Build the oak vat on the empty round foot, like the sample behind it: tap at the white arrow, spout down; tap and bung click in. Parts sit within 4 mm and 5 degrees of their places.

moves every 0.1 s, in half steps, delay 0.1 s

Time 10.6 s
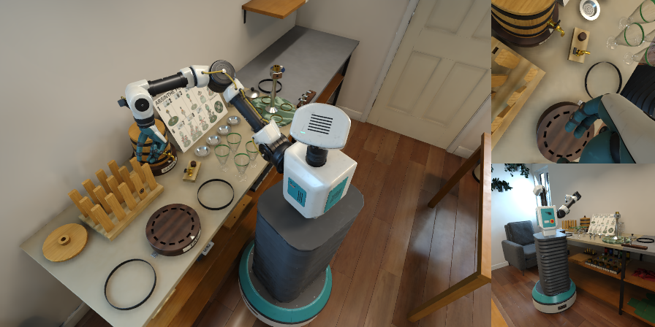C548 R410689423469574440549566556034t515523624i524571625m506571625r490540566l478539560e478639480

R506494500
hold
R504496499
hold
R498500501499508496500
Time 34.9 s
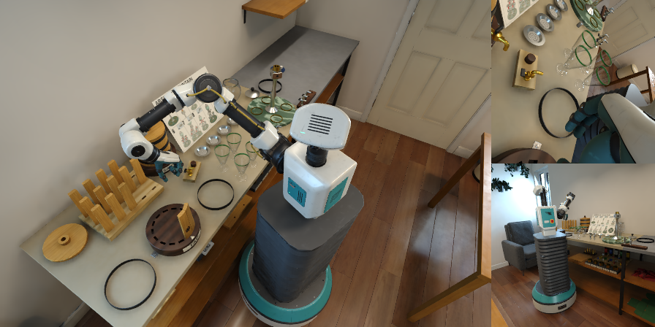C548 R427713425508597478557513581035t515522624i523572625m506571625r490540566l478539560e468637460

R449500538500440515500
R445500533500440515500
R445498531500440515500
R441498526501442516500
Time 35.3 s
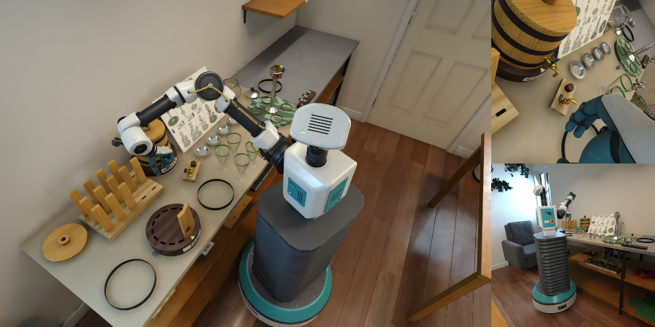C548 R415713433507598481518517597035t515522624i523572625m506571625r490540566l478539560e469637462

R440500522501442516500
R436500517501442516500
R433500514500440515500
R430498511498440515500
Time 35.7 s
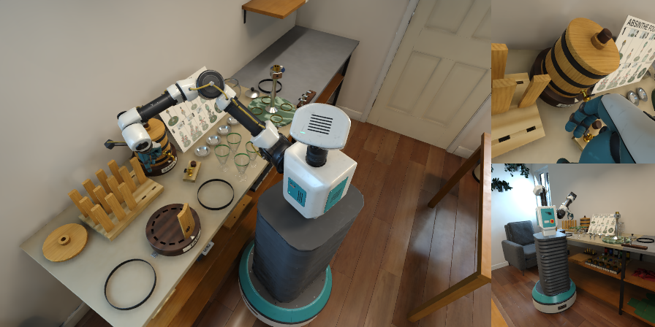C548 R402714437504599484476517596035t515522624i523572625m506571625r490540566l478539560e469638465

R430498509498442515500
R429498507499442517500
R428500505501442516500
R432502504500446515500
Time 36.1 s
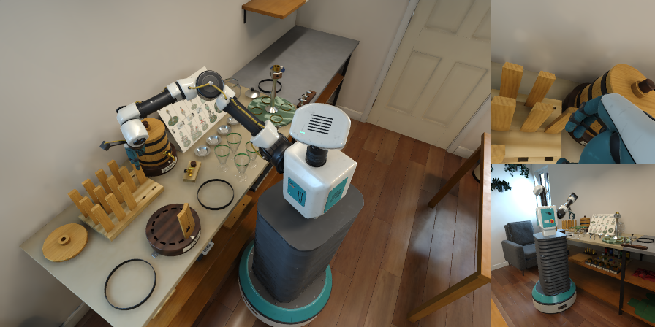C548 R389714439502599484442514580035t515522624i523572625m506571625r490540566l478539560e469641468

R438506502500452513500
R452516500499462511500
R468520499498474509500
R487514500
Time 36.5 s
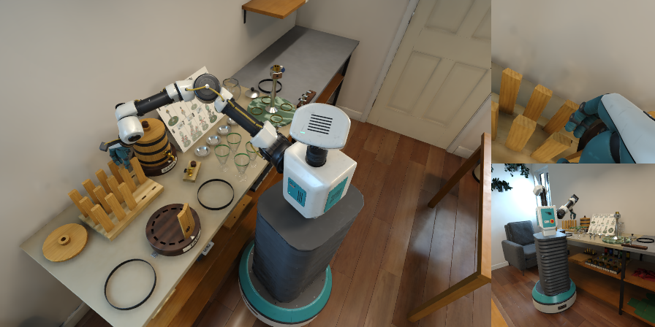C548 R376716440499599485418508556035t515522624i523572625m506571625r490540566l478539560e466646470

R498504499499496502500
R504498499
hold
R504498499
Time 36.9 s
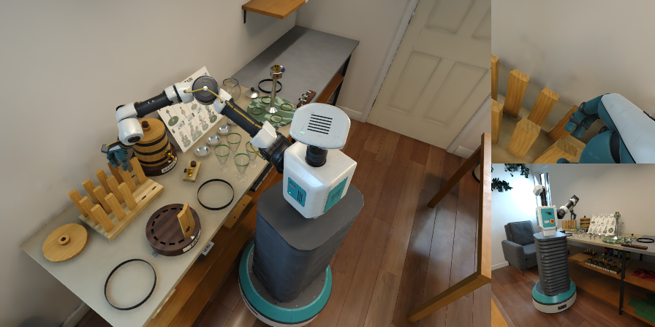C548 R374718440498599484414507551035t515522624i523572625m506571625r490540566l478539560e465648471

R504512499
R504526499498502501500
R504534499
R504528501
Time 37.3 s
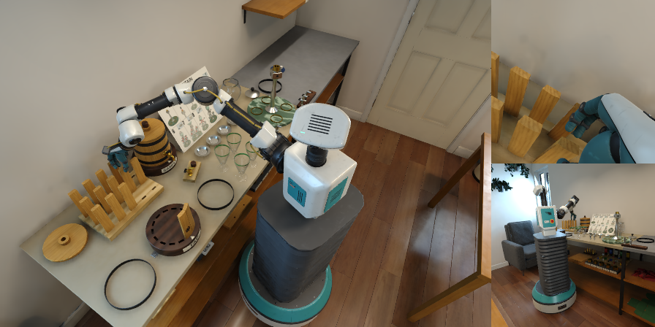C548 R374722439498599483415507552035t515522624i523572625m506571625r490540566l478539560e464649471

R504516501
hold
R504496499
hold
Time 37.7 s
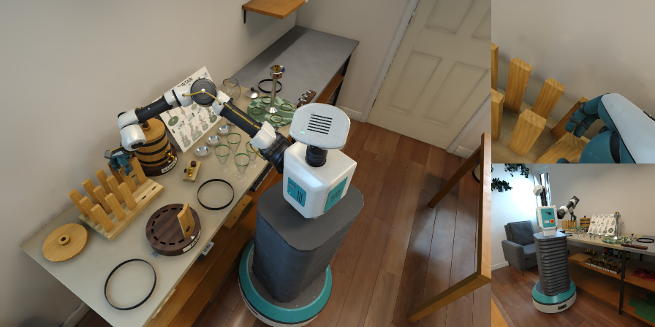C548 R374726440498599483415507552035t515522624i523572625m506571625r490540566l478539560e464650471

hold
hold
R504494499
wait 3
Rt501513501i498490501m498487500
hold
